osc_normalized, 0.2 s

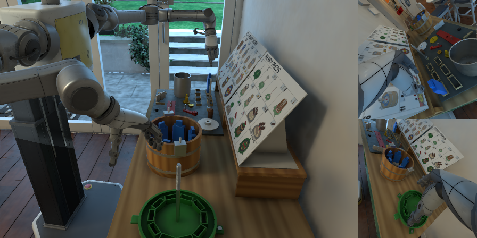R 462 -407 1056, 0 0 -100, 68 73 0, 104, tips 9 -10 133, 25 112 135, 6 113 135, -11 113 131. L 622 542 1009, 14 0 -99, -14 99 -2, 23, tips 14 -23 134, 16 -78 135, 7 -47 80, -11 -43 71. Base. Camera 653 -925 1463, -12 86 -50, 99 15 2

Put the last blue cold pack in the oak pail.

[0.000, 0.000, 0.000, 0.000, 0.000, 0.000, -1.00, 0.000, 0.000, 0.000, 0.000, 0.000, 0.000, 0.000, 0.000, 0.000, 0.000, 0.000, 0.000, 0.005, 0.025, -0.114, 0.002, -0.002, -0.015, 0.56, 0.000, 0.000, 0.000, 0.000, 0.000, 0.000, 0.000, 0.000, 0.000, 0.000, 0.000, 0.000, 0.000, 0.000, 0.000]
